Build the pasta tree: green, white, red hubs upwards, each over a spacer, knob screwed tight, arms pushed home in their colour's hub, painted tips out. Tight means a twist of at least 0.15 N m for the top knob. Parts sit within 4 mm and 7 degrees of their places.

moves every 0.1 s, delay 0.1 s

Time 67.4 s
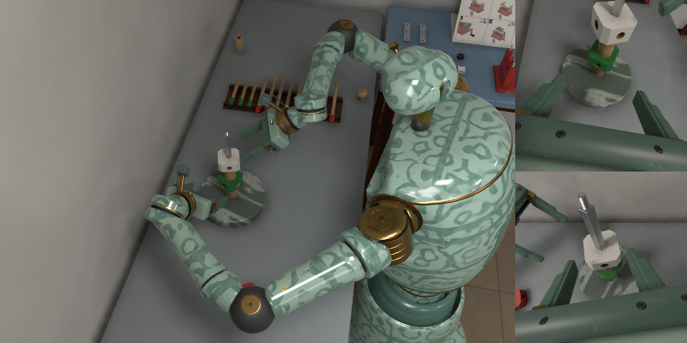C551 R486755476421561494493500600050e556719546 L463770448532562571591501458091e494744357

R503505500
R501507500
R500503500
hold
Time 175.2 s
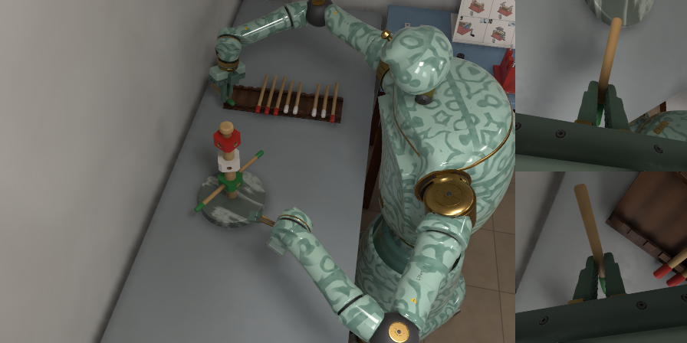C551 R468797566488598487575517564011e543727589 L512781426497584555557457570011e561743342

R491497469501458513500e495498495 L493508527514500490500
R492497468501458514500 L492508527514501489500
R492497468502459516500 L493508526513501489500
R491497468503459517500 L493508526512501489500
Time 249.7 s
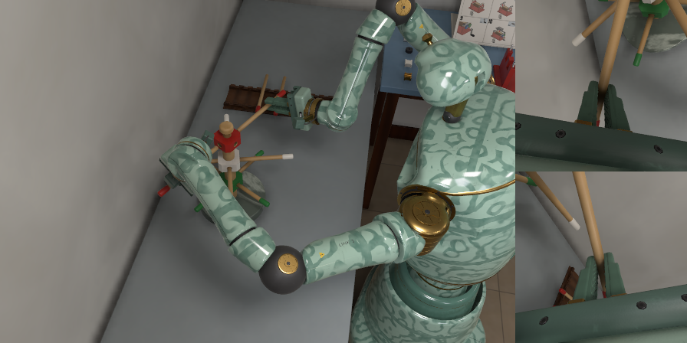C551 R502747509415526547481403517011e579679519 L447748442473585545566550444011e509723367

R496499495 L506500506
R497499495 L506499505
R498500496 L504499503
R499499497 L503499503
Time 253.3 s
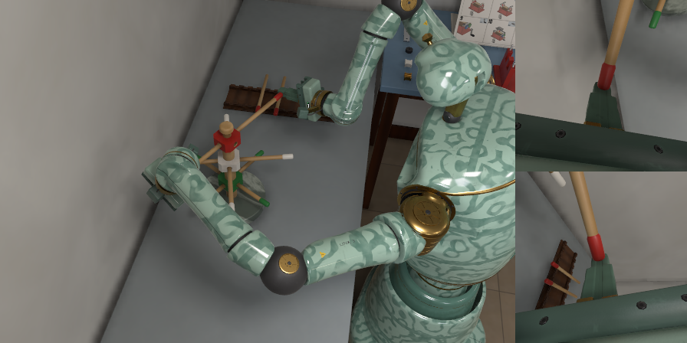C551 R512747522425527561480404518000e583676521 L436749430463586534566551444000e510722366

R492499487 L511499513
R492498487 L511499513
R493498488 L510499512
R494499490 L509499512
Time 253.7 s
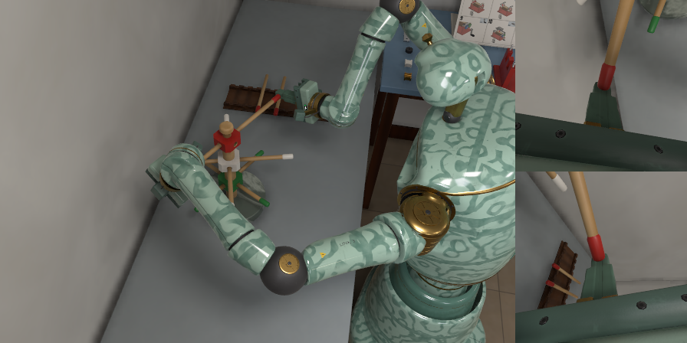C551 R510747520426527561480404518000e581676519 L438749432462586533566551444000e510722366

R495499491 L509500511
R495499491 L509500511
hold
hold
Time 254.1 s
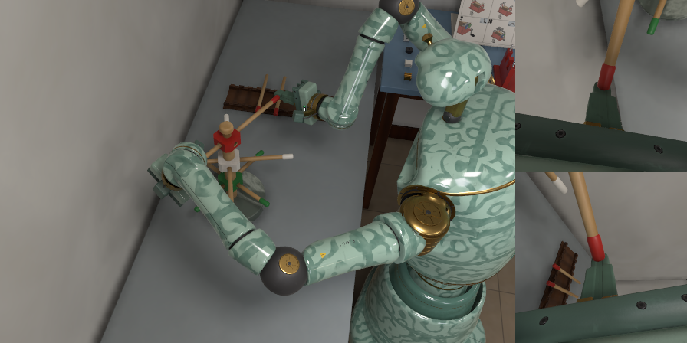C551 R509747519426527562480404518000e581677518 L439749433461586533566551445000e510722366

R498499496 L504499506
R501499501 L500499500
R506498505497498501500 L497497495
R513497510493501502525 L494493489501500499525
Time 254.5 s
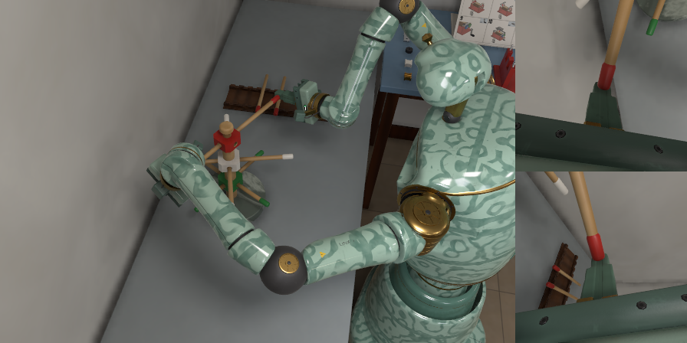C551 R510747519425527560480404518000e581676519 L438749432463586534566550444000e509722367

R524495518484505505500 L492483481501499498500
R532494525474509507500 L490473473501497498500
R529499535467512509500 L489464469500496498500
R522507543463516509500 L489461470500496497500
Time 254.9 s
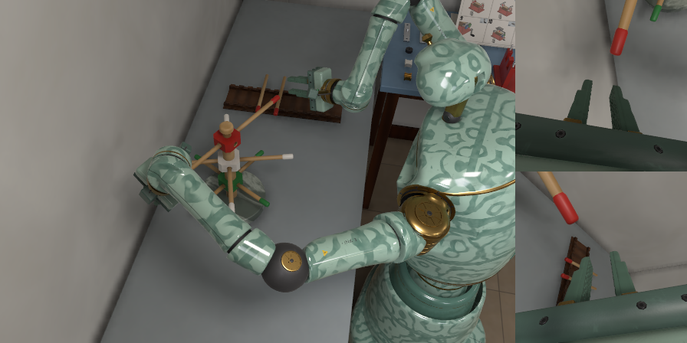C551 R521745528427538557492413548025e590674534 L434740423464587535569549447025e510719366

R518519545462519508500 L487465484500496497500
R517528543463521508500e536539557 L486472499500496497500
R518535541465523507500 L488484518501495497500
R520538537467525506500 L492498530501495497500
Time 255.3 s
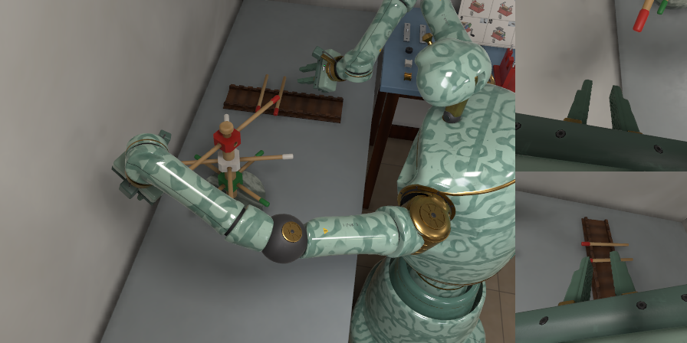C551 R529755548437560549522453586025e607688564 L428726418467588534574546451025e509709376

R521539534469526505500 L501513528500496498500
R519536531472525504500 L511522518500496498500
R514525522480519503500 L514521506
R510515514488513501500 L512515501500499499500
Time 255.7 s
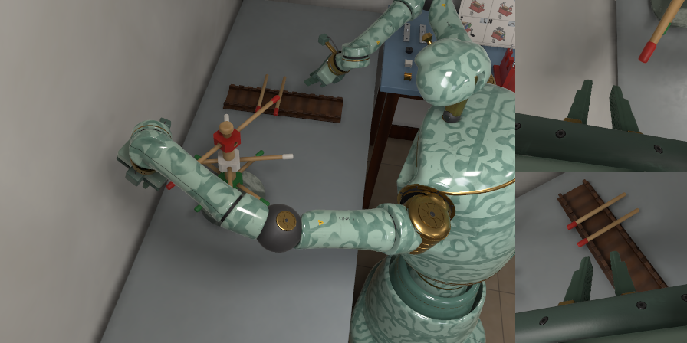C551 R537772562449577539557496582025e621707578 L430733428468589532579543456025e507710382

R505508507495506500500 L507508500500499499500
hold
R501499500500500500500
hold
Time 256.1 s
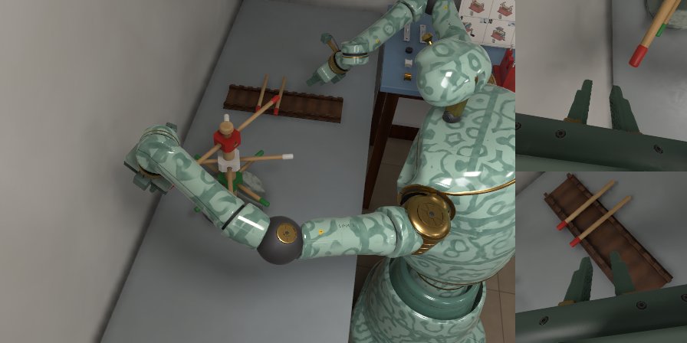C551 R539775565452579538564502577025e625711580 L432736429469590531580543457025e508713377

R500499499
hold
B500498497
B499491487
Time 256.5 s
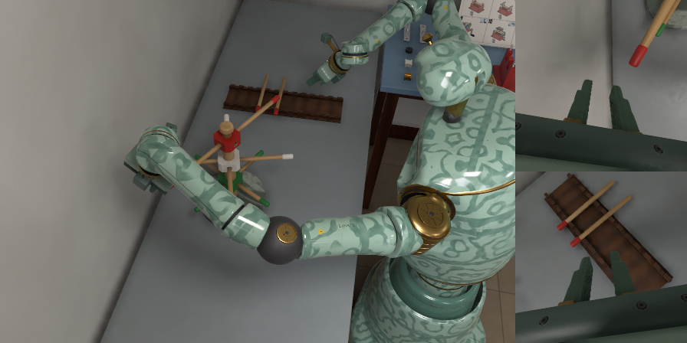C551 R539775565452579538564502577025e625711580 L432736429469590531580543457025e508713377

B497480473
B496470459
B494462447
B493457439
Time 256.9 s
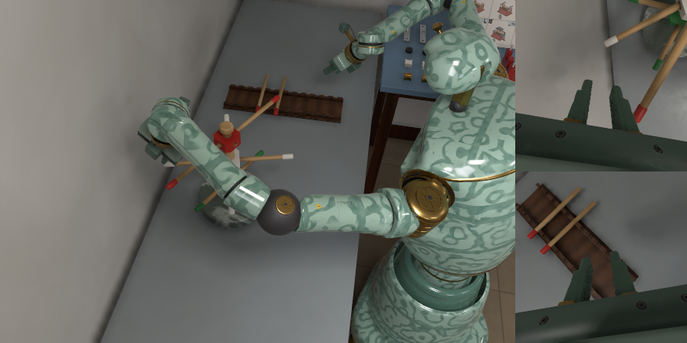C551 R558775582456579542571502570025e641711586 L438736457472590535575543449025e508713394

B492453433
B491450430
B491450429
B492452432
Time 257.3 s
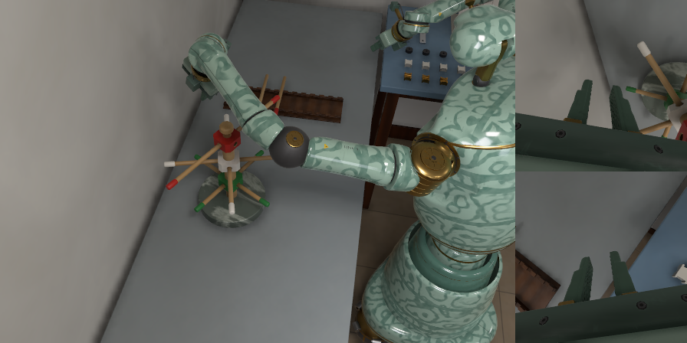C551 R604775612466579551584502554025e684711598 L460736514480590539563543435025e515713437

B493457438
B494463447
B496470458
B497479471
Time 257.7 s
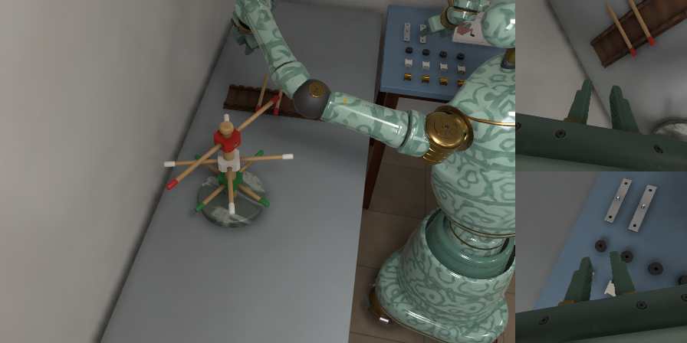C551 R647775629475579556592502538025e726711601 L489736559487590542550543425025e529713475

B499490486
hold
hold
L500500499
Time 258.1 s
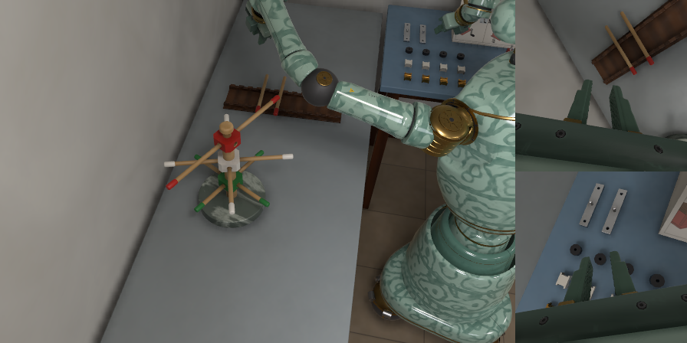C551 R656775631477579557594502534025e738711600 L495736567489590543547543423025e535713485

hold
hold
hold
hold
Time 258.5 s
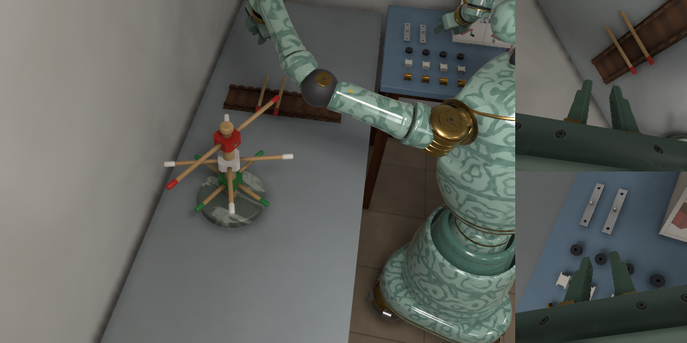C551 R657775631477579557594502534025e738711601 L495736568489590543547543423025e534713485

hold
L501501500500499500500
L503509500499495497500
L506519502498490493500
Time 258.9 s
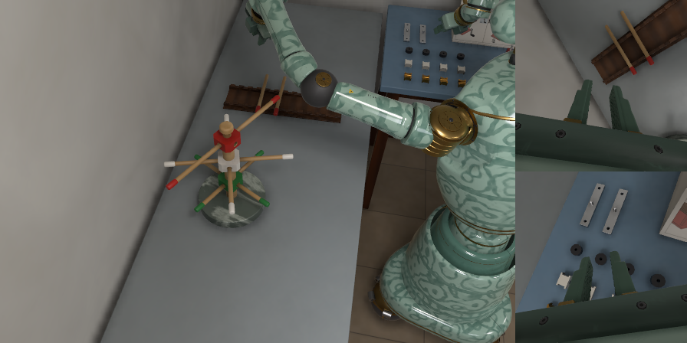C551 R657775631477579557594502534025e738711601 L496737568489590543549542424025e534713485

L510536504495482489500
L515551506493474485500
L517559507492469484500
L518560507491468484500
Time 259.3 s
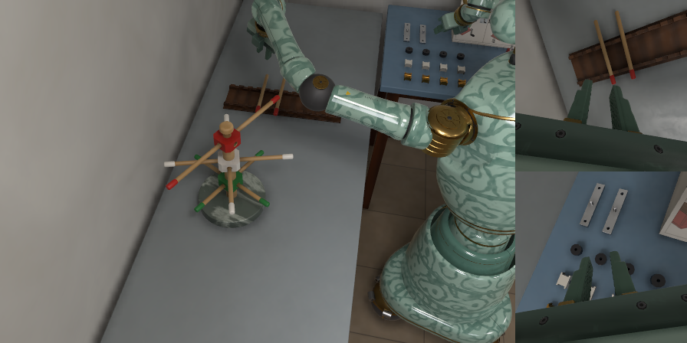C551 R657775631477579557594502534025e738711601 L501755570494595532577524441025e534719488

L518560507491470486500
L518561508491474489500
L516559508494483494500
L515554508498492498500
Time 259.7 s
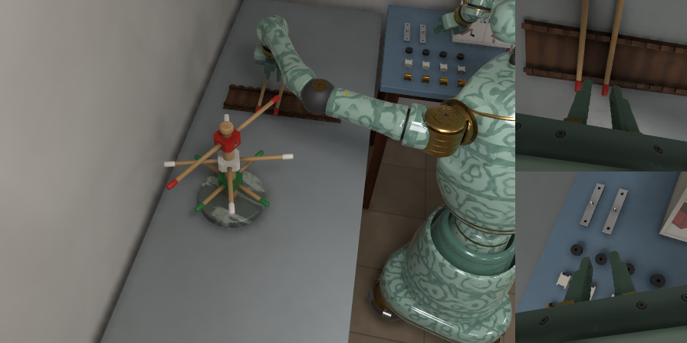C551 R656775631477579557594502534025e738711601 L508783574502598518597502477025e537730497

L511540506500497499500
L507525503
L504511501
hold
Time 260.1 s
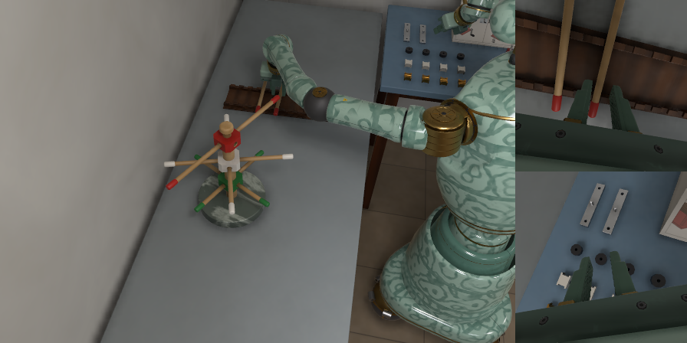C551 R656775631477579557594502534025e738711601 L512799576503598517598500482025e539740500

hold
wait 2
L500498500
hold
hold
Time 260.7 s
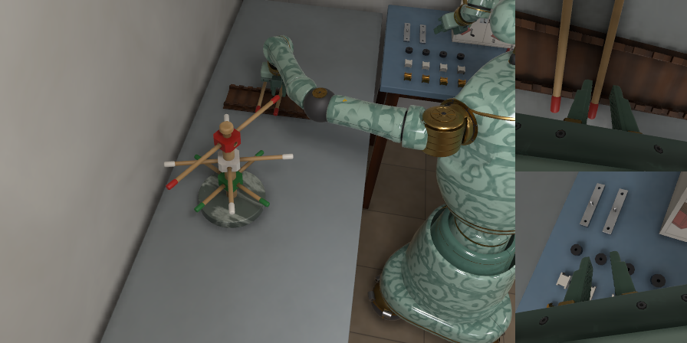C551 R656775631477579557594502534025e738711601 L512799576503598517598500482025e539740500

hold
L500506500
L500514500500501500500
L500521500
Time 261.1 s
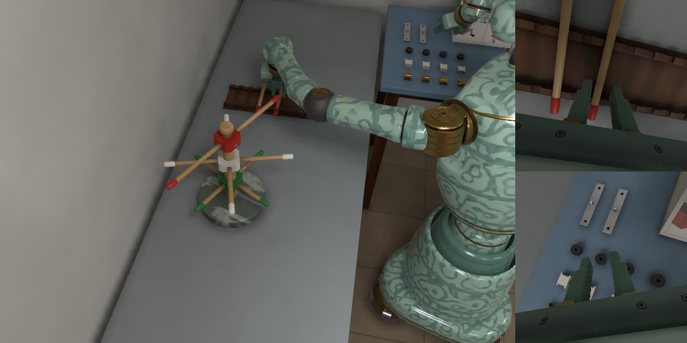C551 R657775631477579557594502534025e738711601 L513801576503598517598500481025e539741500

L500523500
L500517500
L501509499
L500503499500500501500
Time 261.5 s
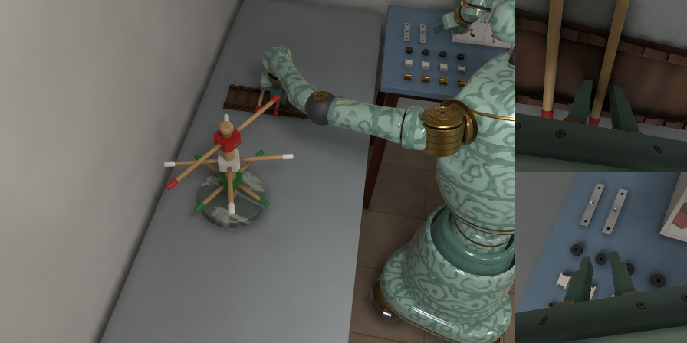C551 R656775631477579557594502534025e738711601 L512809576503598517598500481025e541745502

hold
hold
L500499500500500500475
hold
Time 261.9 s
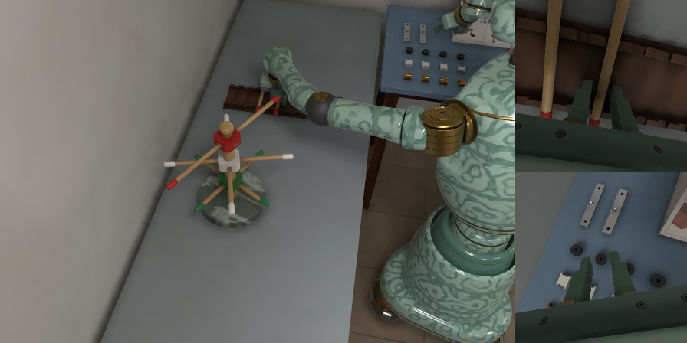C551 R656775631477579557594502534025e738711601 L512810576502599517598501481020e541746502

hold
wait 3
R502499499499501500500 L501495499
R504499499499502501500 L501489499
R508500498498504502500 L503476499500500498500
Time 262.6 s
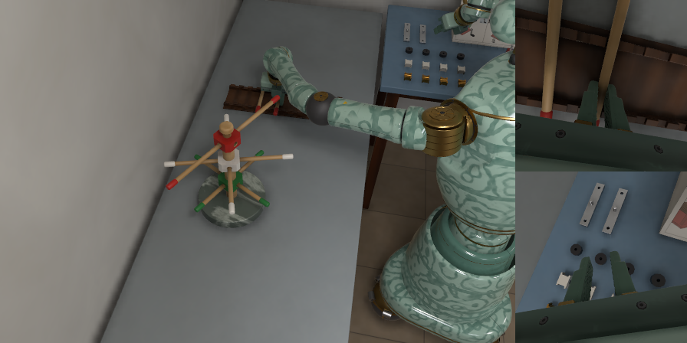C551 R657775631478580556594502534025e738711601 L512809576503599517598501481011e540745501

R511500497496506503500 L509464499500500495500
R515500497494508504500 L521455497499500488500
R519500496493510505500 L533451494498500480500
R522500495491512505500 L543449494497500474500
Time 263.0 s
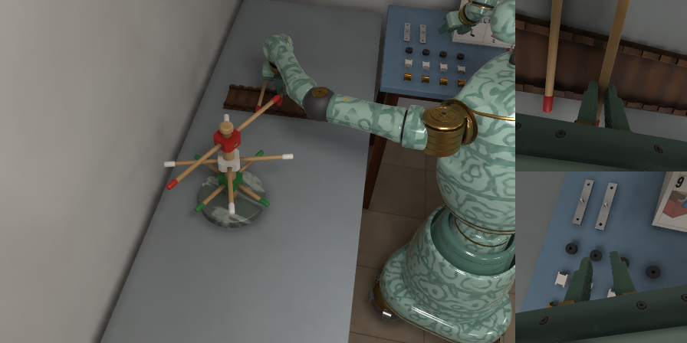C551 R661775630479582554596508525025e743713599 L517795576511598517598492481011e538739500

R525501495490513505500 L548448493496500470500
R526501495491514505500 L550448493496500469500
R525500494491515505500 L550448492495500470500
R523500495491514504500 L549446492494500470500
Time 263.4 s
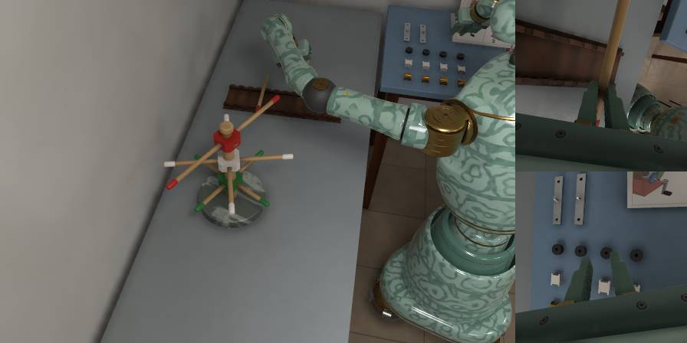C551 R672776628482587546598519504025e753717594 L537773573550586512586452483011e538732500

R520500496493512503500 L549446492495501471500
R516500497494510502500 L547447493496501477500e499505498
R513500497495507502500 L545449493496501484500
R508500498497505501500 L542451493498501491500
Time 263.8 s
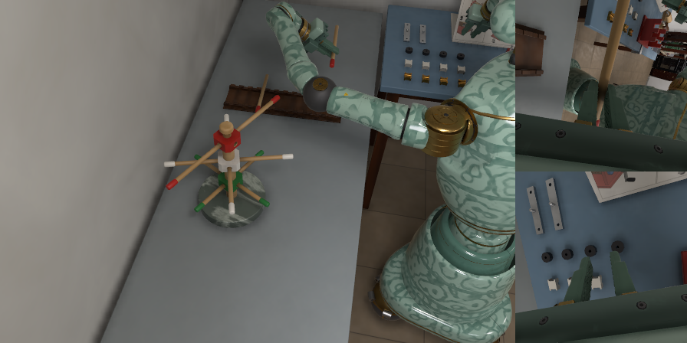C551 R681776626485591539596523483025e759720590 L558749570580560506560421488011e538731499

R505500499499503500500 L539455494
R502499499 L529467495
R501499499 L518480497
R500499500500500500500 L509490498
